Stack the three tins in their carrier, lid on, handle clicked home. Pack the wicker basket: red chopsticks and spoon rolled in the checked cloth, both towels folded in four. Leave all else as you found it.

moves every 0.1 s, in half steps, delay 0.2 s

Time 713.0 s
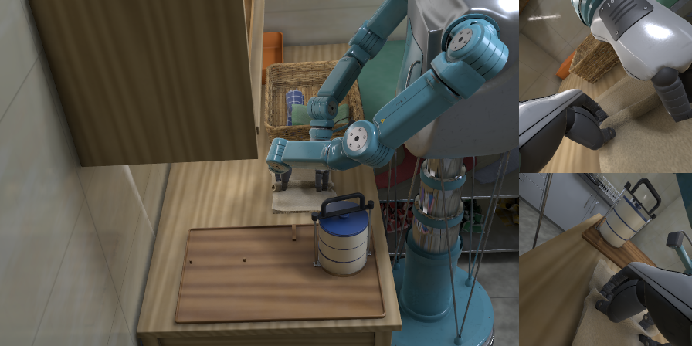C539 R527797606499600500480500402001t516541622i520557624m505558624e568726686 L498797608500600500514500401004t516460622i521441625m504442625e548717544

Li494520491
hold
Rt503529485m500489495 Lt504469485
Lt506469485i500521490m501511495
hold
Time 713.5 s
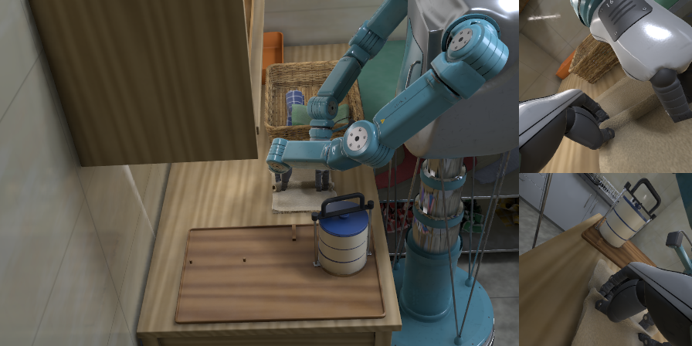C539 R527797606499600500480500402001t517541622i522557625m505558624e568726686 L498797608500600500514500401002t513460623i518443625m503442625e548717544

Ri497478490 Lt506469484i500522490m501512495
hold
R501500502 L499500498
R501482502 L499484498t504468483
R500464500m500489495 L499464498m501512494e490488465
R500452497i497478489 L500450500e486482460
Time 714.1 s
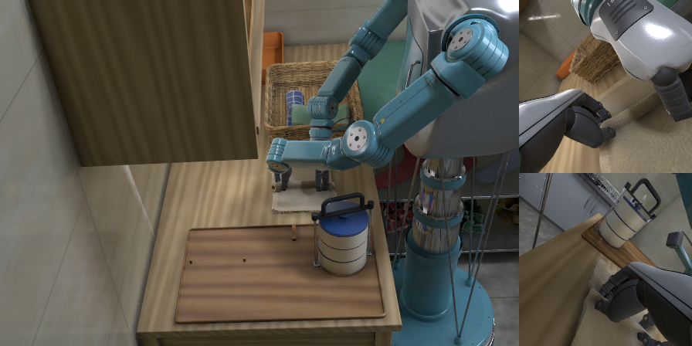C539 R527797606499600500480500402001t517540622i522556625m505557624e568726686 L498797608500600500514500401002t516460623i523443625m503442625e548717543

R502448499t503530485 L500448500
R500448500m500489495 L500448500
R500450500i498477489 L497450500
R500450500 L498450501
R500454500 L500452500
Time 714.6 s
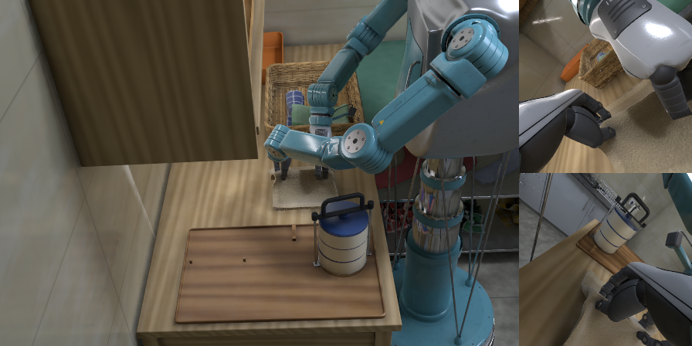C539 R527784606499600500480500402001t516541623i521557625m504557625e566723690 L498784608500600500515500401002t516460623i523443625m503442625e545713534

R500472500m500488494 L500468500
R502490499
hold
Rt504530484
hold
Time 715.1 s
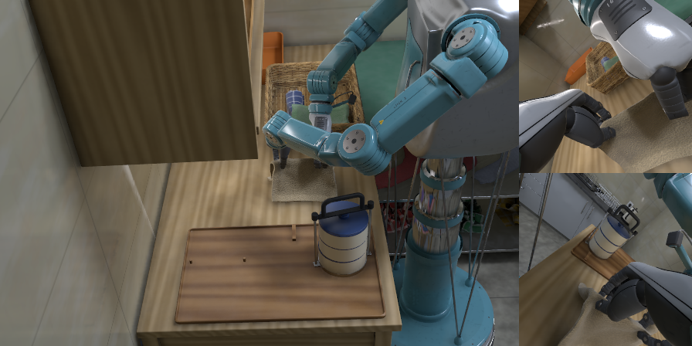C539 R527776606499600500480500402001t516541623i521557625m503556625e565722692 L498776607500600500514500401002t516460623i523443625m503442625e544711531

hold
R501474502m502489495 L501474502
R502446503 L503446505
R503432505 L503432505
R506434505 L503434505
R506436505 L503434505
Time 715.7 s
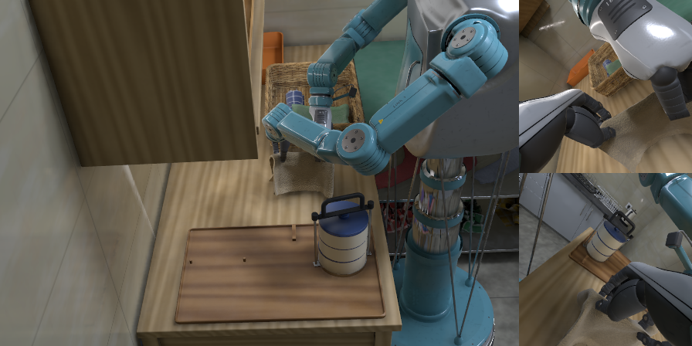C539 R528767606499600500480500402001t516541623i521557625m504556625e563720694 L499767608500600500515500401002t516460623i523443625m503442625e542708528

R503434505 L503434505e484470484
R505434507 L503434505
R505434507 L503434505
R505436504 L503434505
R505440504 L503440505
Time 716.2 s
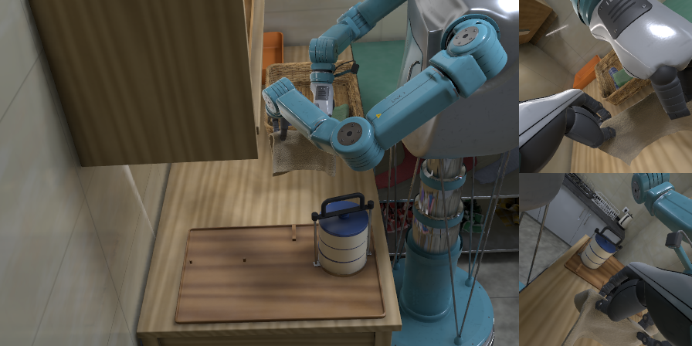C539 R529750608499600500480500402001t516541623i521557625m504556625e559715697 L500750610500600500515500401002t516460623i523443625m503442625e539701525

R504462502 L502462503
L501486502
hold
R500500500
hold
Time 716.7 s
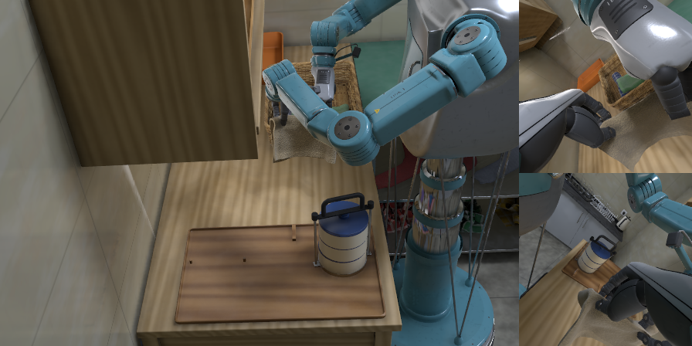C539 R530741609499600500480500402001t516541623i521557625m504556625e557712697 L500741610500600500515500401002t516460623i523443625m503442625e537698524

B500500494
B500500484
R500500500 B500500471
B500500459
B500500448
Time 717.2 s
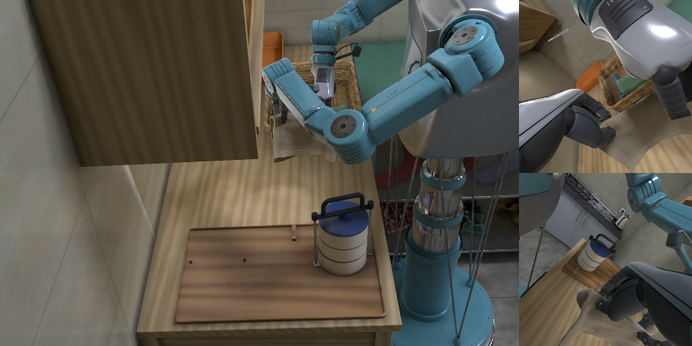C539 R530741612500600500475500403001t516541623i521557625m504556625e561712699 L501742615500600500510500400002t516460623i523443625m503442625e533698528

Ri498476489 Lm501512494 B500500440
B500500433
Rt504531484 B500500428
Rm501488494 B500500425
B500500425
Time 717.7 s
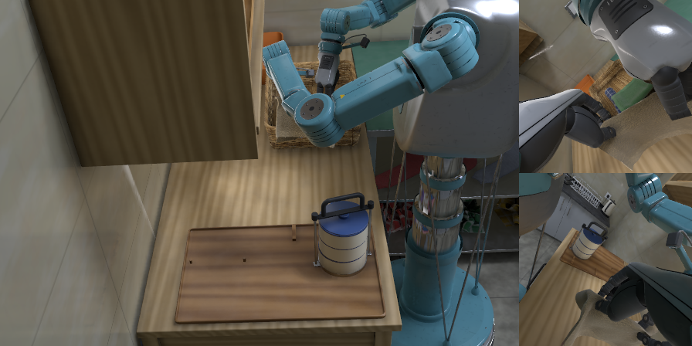C539 R534741631500600500453500412001t516540623i522556626m504556625e585712709 L506742641500600500486500401002t516460623i523443625m503443625e518698549

B500500427
B500500431
B500500437
B500500444
B500500454
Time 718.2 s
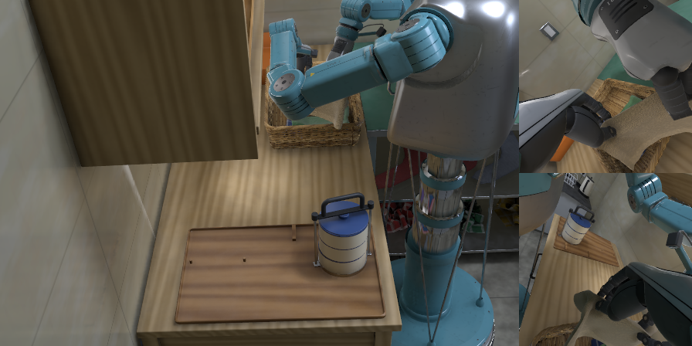C539 R544741651500600500431500427001t515540623i522556626m505557625e614712712 L520742668500600500460500408002t517460623i523443625m503443625e506698576

B500500465
B500500477
B500500490
hold
hold
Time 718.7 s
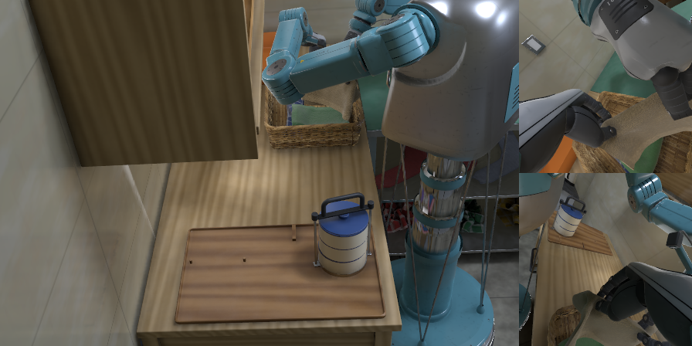C539 R550741659500600500423500436001t515540623i522556625m505557625e626712711 L528742678500600500450500414001t518460623i523443625m503444625e503698588

B500500499
hold
hold
hold
hold
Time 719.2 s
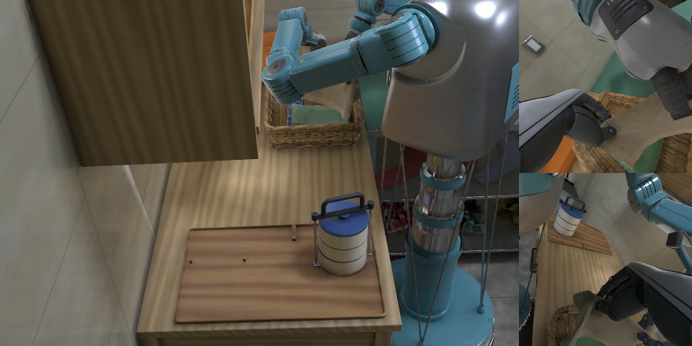C539 R550741659500600501423500436001t515540623i522556625m505557625e626712711 L528742678500600500450500414001t518460623i523443625m503444625e503698588

hold
hold
hold
hold
hold
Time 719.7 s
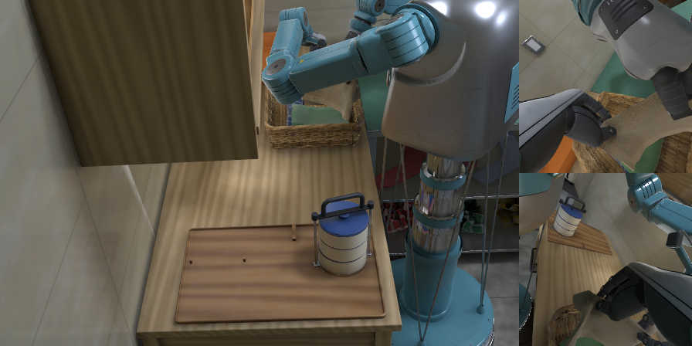C539 R550741659500600501423500436001t515540623i522556625m505557625e626712711 L528742678500600500450500414001t518460623i523443625m503444625e503698588

hold
hold
hold
hold
hold
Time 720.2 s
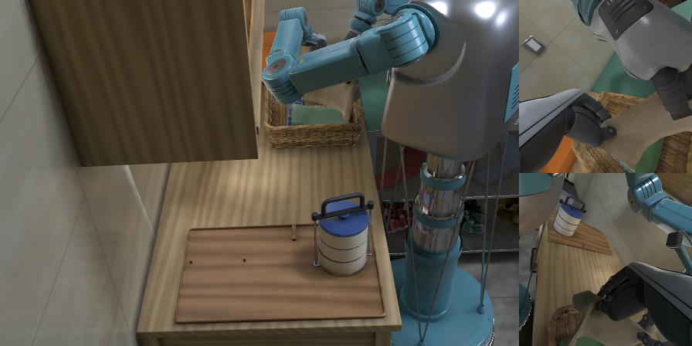C539 R550741659500600501423500436001t515540623i522556625m505557625e626712711 L528742678500600500450500414001t518460623i523443625m503444625e503698588

hold
hold
hold
hold
hold
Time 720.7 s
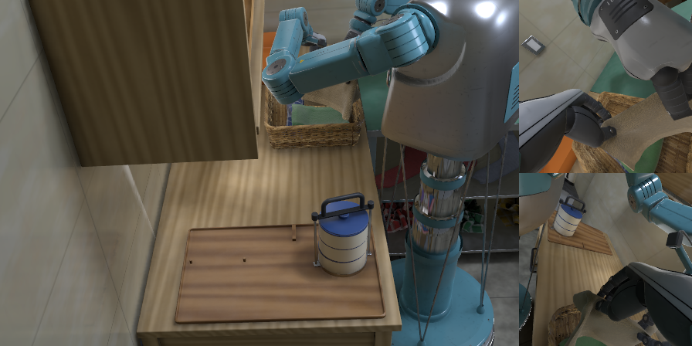C539 R550741659500600501423500436001t515540623i522556625m505557625e626712711 L528742678500600500450500414001t518460623i523443625m503444625e503698588

hold
hold
hold
hold
hold
hold
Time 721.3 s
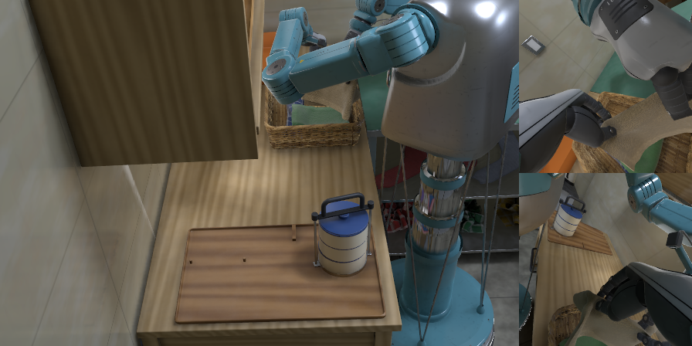C539 R550741659500600501423500436001t515540623i522556625m505557625e626712711 L528742678500600500450500414001t518460623i523443625m503444625e503698588

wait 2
R501500504500498500500 L499500502500498500500
R500500523502488499500 L492500514502488499500
R498500543505478495500 L482500526505478497500
R497500555505472495500 L479500531505472495500
R494500557505470495500 L479500531507470496500
R494500557505470495500 L481500532507470496500
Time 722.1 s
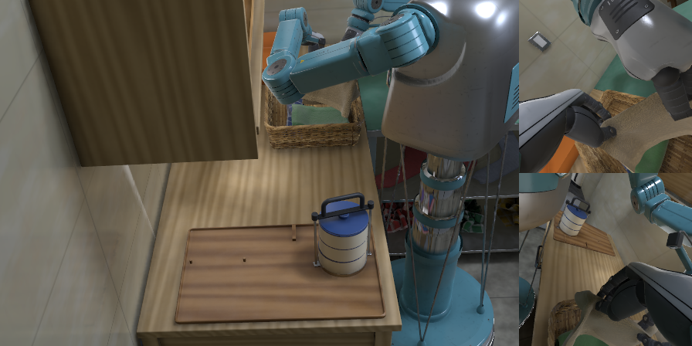C539 R550741665501600503431503428001t515540623i522556626m505557625e626708714 L526742682501600502459502409001t517460623i523443625m503443625e504698590

R494500557507472496500 L481500530507470496500
R496500557507472496500 L481500530507472498500
R494500557507470498500 L483500531509472498500
R494500557509470498500t504532483 L484500529509470498500
R494502557509472498500 L486502529509470498500
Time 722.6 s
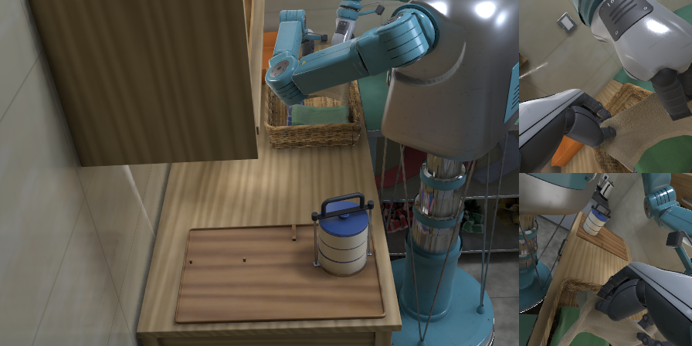C539 R548741680503600509452510413001t516540623i522556626m505556625e622702717 L521741691503600509485509402002t517459623i524443625m503443625e507701592

R496510551511478497500 L489510530511478499500
R498520545516484496500 L494520529515484498500
R499526541518488497500 L494528527517488499500
R499528541517490499500 L494528527517488499500
R499526541517488499500 L496526530517488499500
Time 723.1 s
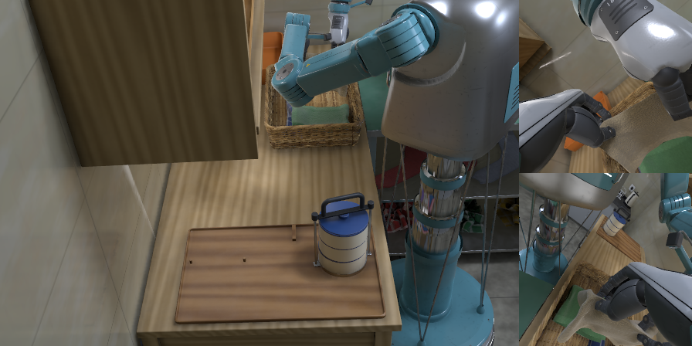C539 R547744694503598520472520406001t516540623i522556625m505556625e619699718 L518744699503598520506520402002t516459623i524443625m503442625e511706594

R499526541517488499500 L498526531517488499500m501513494
R499528541517488499500 L498526531517488499500
R499528539517490499500 L497528526516488501500i496523489
R499528525515494500500 L497528518514492502500
R499526510510498501500 L498528508510498501500
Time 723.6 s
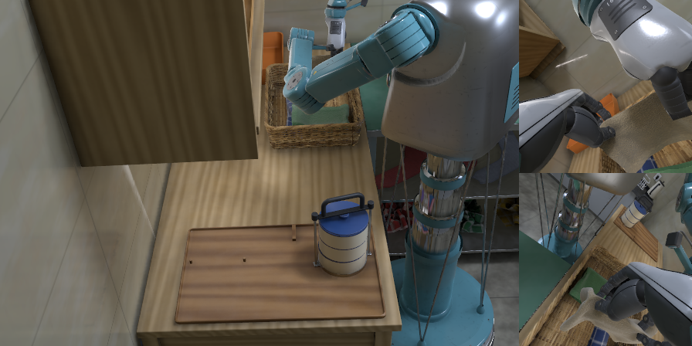C539 R547751706501594534482534408000t516540623i522556625m505555625e617698718 L518751707502594534517534407002t515459623i524442625m503442625e519713596

R502528501508500500500 L498528501508500500500
R502526501508500500500 L498526499506500500500
R502518501 L498516499
L498504499502500501500
hold
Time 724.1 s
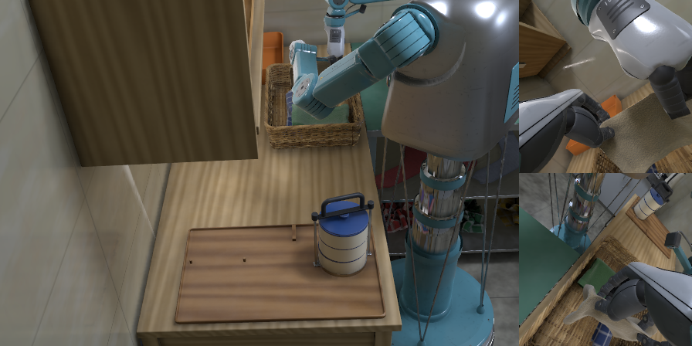C539 R546758709500591542484542410000t516540623i522555625m505555625e616699717 L517758710501591542519541411002t514459623i521442626m502442625e523716596

hold
hold
R502500499
hold
hold
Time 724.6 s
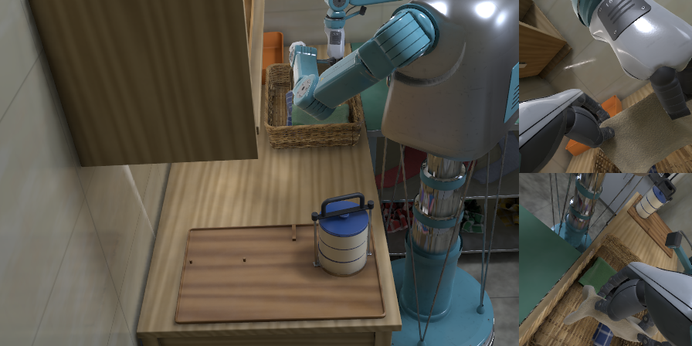C539 R546758709500591542484542410000t516540623i522555625m505555625e616700717 L517758710501590543518542411002t514459623i521442626m502442625e523716596

hold
L498500499
hold
hold
hold
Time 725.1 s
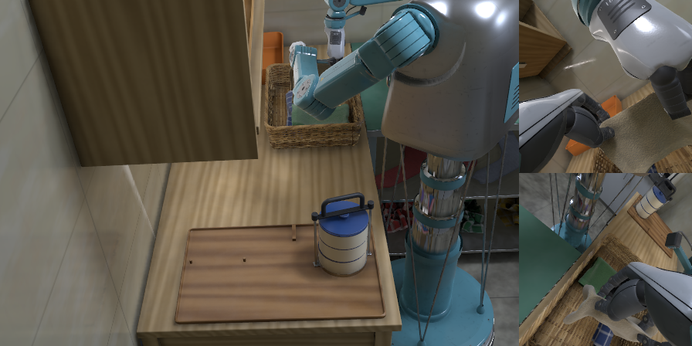C539 R546758709500591542484542410000t516540623i522555625m505555625e617700717 L518759710501590543518542411002t514459623i521442626m502442625e523716596

hold
hold
hold
hold
hold
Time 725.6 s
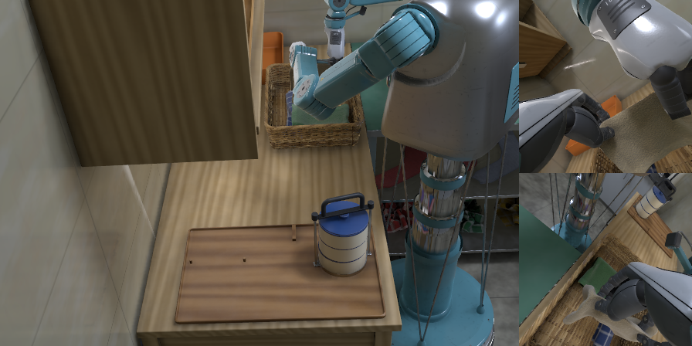C539 R546758709500591542484542410000t516540623i522555625m505555625e617700717 L518759710501590543518542411002t514459623i521442626m502442625e523716596

hold
hold
hold
hold
hold
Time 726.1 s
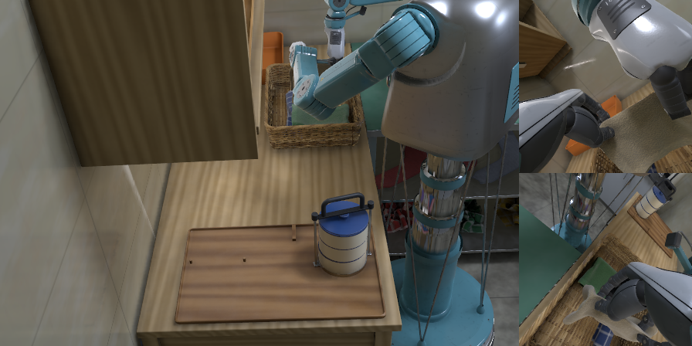C539 R546758709500591542484542410000t516540623i522555625m505555625e617700717 L518759710501590543518542411002t514459623i521442626m502442625e523716596

R502516486 L498516485
R503532474 L499530473
R502536471 L498534470
R501530473 L497528474
R501518467502502499500 L497518466502500501500
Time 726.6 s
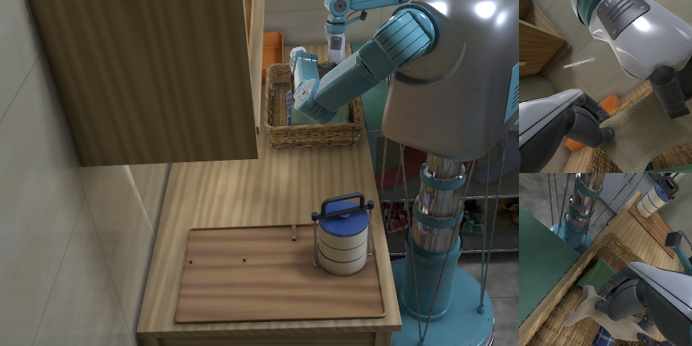C539 R547763705500591542484542411000t516540623i522555625m505555625e616702715 L518763706501591542519542411002t514459623i521442626m502442625e523719592

R501508452504502499500 L497508453
R500508440 L496506441502500499500
R500512435 L495512436
R500516448498500499500 L496516449498500499500
R501520461496500499500 L498518462496500501500
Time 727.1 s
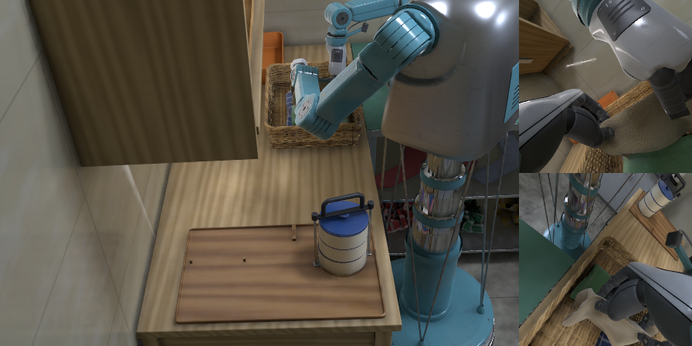C539 R546767693501590544484544412000t516540623i522555625m505555625e614706711 L517767693501590544519543412002t514458623i521442626m502442626e523723579

R503522468494500500500 L499520468496500501500
R501520467494502500500 L497520468494500500500
R500522469492502500500 L496522470492500500500
R502526471489500501500 L497526472489500501500
R501528473487500501500 L498528477487500501500
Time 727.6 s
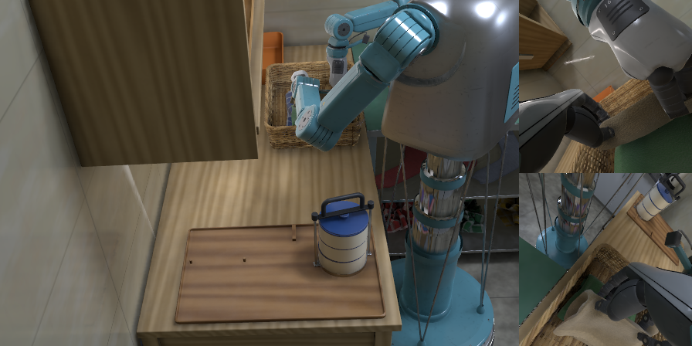C539 R546772684501592540484540410000t516540623i522555625m505555625e613709708 L517772684501592540518539410002t514459623i521442626m502442625e522724572

R501528475487500501500i497477488 L498526477487500501500
R502530480487500501500 L497528481485500500500e488492499
R501530484485502500500 L497530482485500500500
R502530486485502500500 L496528486485498500500
R502528486485500500500 L497528487485500500500
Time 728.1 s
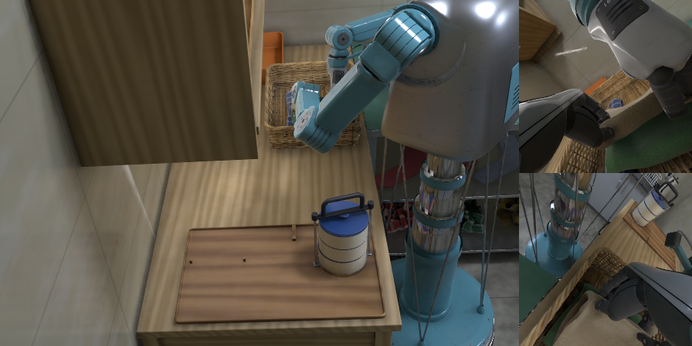C539 R546780678500596529484529406000t516540623i522556625m505556625e613714704 L517780679500596529518529406002t514459623i521442625m503442625e521724572

R503518490 L498518491489500501500
R502508494496502501500
hold
hold
hold
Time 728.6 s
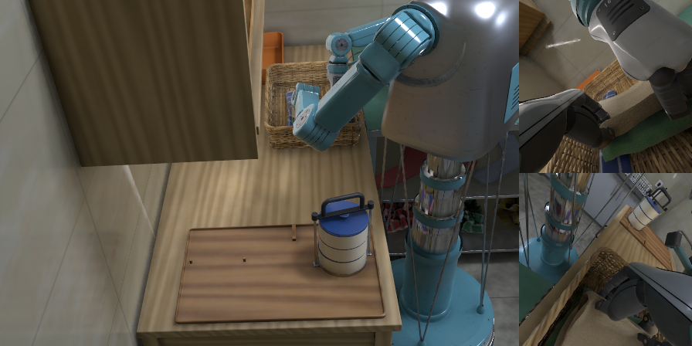C539 R546784676500597523484523404000t516540623i522556625m505556625e614715702 L517784677500597523518523404002t514459623i521442625m503442625e521724573

R501498496498500499500 L497500497496500499500
R502498494496500501500t503527487i498480490m500490495 L497498495494500498500t505473487i499520491m502511495
R500496494494500500500t501511495i499492496m500498498 L498498493494500500500t503489495i500509496m502504497
R502496494494500500500t499498500i500500499m500501500 L498498491494500500500t501502500i499501499m501500499
R500496492496500501500t500489501i501508500m500508500 L498496491494500500500t500511501i498493500m501493500
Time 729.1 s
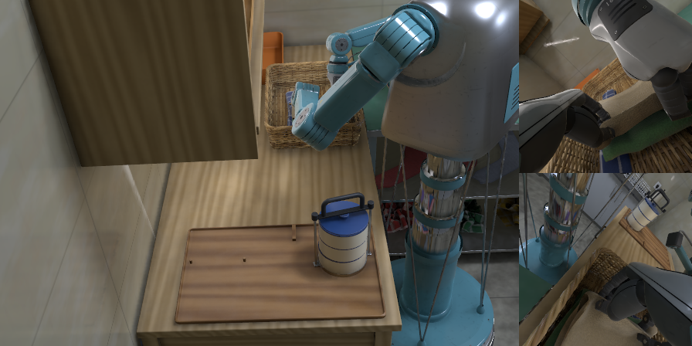C539 R546784675500598521484520403001t515540623i520556625m504556625e614716702 L517784676500598521518520404003t515460623i523443625m504442625e520723573

R500498492496500501500t499493501i500503500m500503500 L500496494t500507501i498497500m500498500
R500498494494500500500t500488501i500508500m500508500 L500498494496500499500t500511500i499492500m500493500
R500496494494502498500t500496501i500503500m500503500 L500498494494500500500t500505500i500497500m500497500
R500494494494502500500t500493500i500507500m500507500 L499492496492500500500t500507500i500493500m500492500
R500490494492500500500t500499500i500502500m500502500 L502490494492500500500t500502500i500498500m500497500
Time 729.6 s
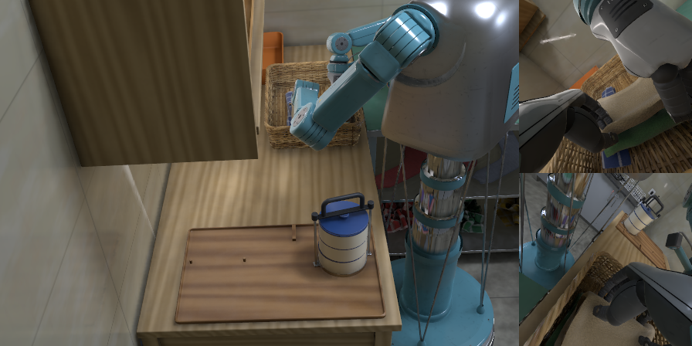C539 R546783674500599516484516403021t515528624i521564625m504565625e614716702 L516783674500599516518516403023t515472624i521435625m504435625e519722573

R500488494490500499500t500494500i500506500m500506500 L502488494492500500500t500505500i500494500m500495500
R500486494492500500500t500498500i500502500m500502500 L502486494490500499500t500502500i500497500m500498500
R499480498494500500500t500495500i500505500m500505500 L501478498492500500500t500504500i500496500m500497500
R499472502494500500500t500498500i500502500m500502500 L499472502494500500500m500498500
R499468504494500500500t500496500i500504500m500503500e502486515 L499468502496500501500t500503500i500497500m500497500
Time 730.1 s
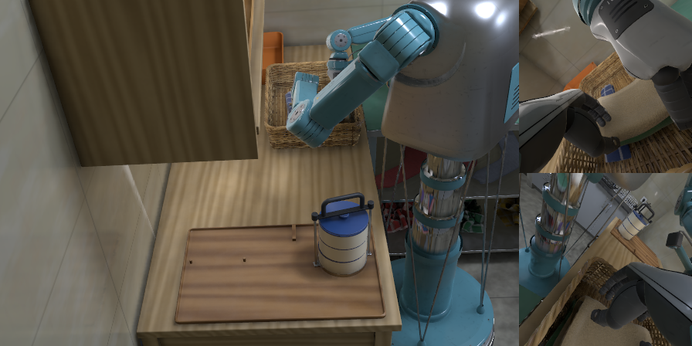C539 R546779672500600509484509402031t515524624i521570625m504570625e615716703 L517779673500600508519508402033t515477624i521429625m504429625e517720574

R501470502496500501500m500502500 L499468502496500501500m500498500
R501480502 L499480502
hold
hold
hold
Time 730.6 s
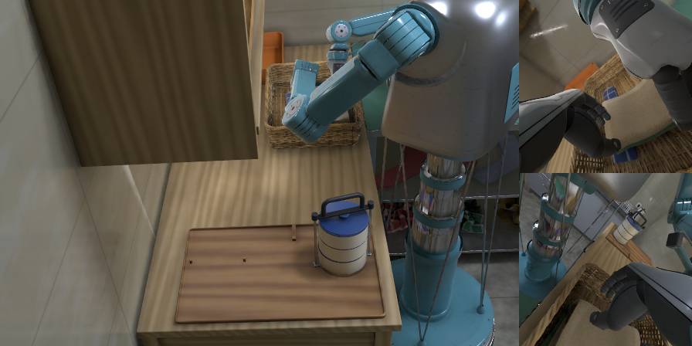C539 R546773672500600506484506402039t515520624i521574625m504574625e616713705 L517774673500600505519505402038t515480624i521426625m504426625e515718575

hold
R501480504498508499500t500494500i500505500m500505500 L501480498498500499500t500506500i500495500m500494500
R504460509496518501500m500506500 L502460494496500499500
R504450514494522500500 L500448494496500501500
R505450512494522500500 L500450492496500501500
R505450512496522501500 L500450494496500499500
R504454514496522501500t501498500i500502500m500502500 L501454490494500498500t500502500i500498500m500498500
